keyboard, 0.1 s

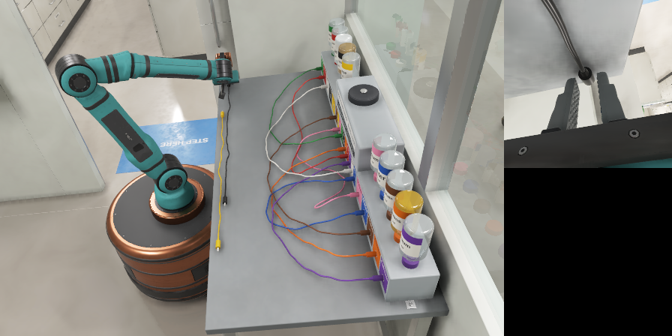R -224 1009 1678, -1 69 73, -100 0 -2, 22. Camera 1031, -8 68 73, 99 11 0

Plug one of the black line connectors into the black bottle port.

-
